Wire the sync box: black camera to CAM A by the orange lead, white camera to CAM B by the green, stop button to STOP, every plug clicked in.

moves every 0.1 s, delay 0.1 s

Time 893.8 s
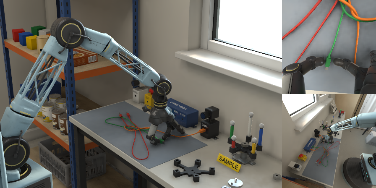C522 R523735699503600504569495572023t500476658i530623658m500522660r470622660e428602668

R500498500
R500495500
R500491500501500499500
R500488499503500497500
R499487497506500493500
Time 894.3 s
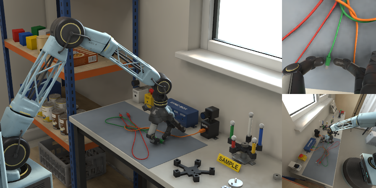C522 R523733699504600504569495572024t500475658i530625657m500522660r470625657e428601667

R498488496509500491500
R498491496509500492500
R499494496507500494500
R500497498504500497500
hold
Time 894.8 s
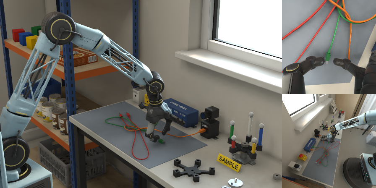C522 R522728698515598516568478570024t500475658i530625657m500522660r470625657e421595658

hold
hold
R499501500500501500500t500502500
R498501500500503499500t500505500m500496501
R497502500500504499500t500505500
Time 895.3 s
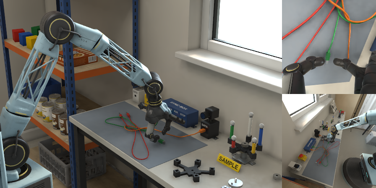C522 R522728698516597517568476569023t500476658i530625657m500522660r470625657e421595658

R497503501500505499500t500505500m500495500
R497504500500505500500m500494500
R497504500501505500500t500503500m500494500
R497503500501505500500t500503500
R497504500500505499500t500504499
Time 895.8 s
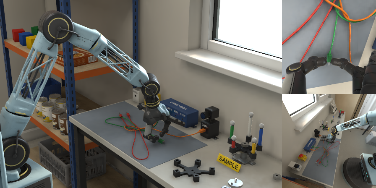C522 R521730698519597517573475563009t500482658i530625657m500514661r470625657e419594659

R497504501500504499500t500503498i500499501m500495497r500499501
R498505500500503500500t500500499i500499500m500499500r500499500
R500506501500502500500t500500499m500498499
R501506502t500501501i500502498m500502501r500502498
R504504504i500503497r500503497
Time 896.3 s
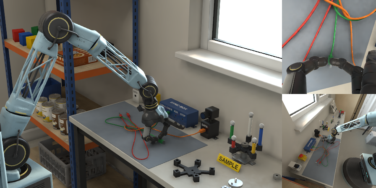C522 R520732698520597515577474559003t500484657i530620661m500511659r470620661e419595660

R506502505i500503497r500503497
R508501506i500505496m500503503r500505496
R507501506i500505496m500504504r500505496
R508502506502500498500
R507503506504500496500m500502502
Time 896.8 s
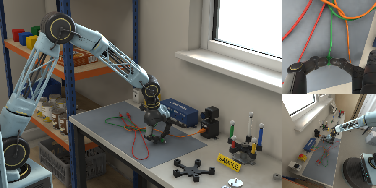C522 R523732701521597516577474559005t500485657i530623658m500513661r470623658e421596662

R506503505504500495500i500501499r500501499
R504502503503500495500t500498502m500499499
R503502502502500497500
R502503502t500498503
Rt500498503m500499499
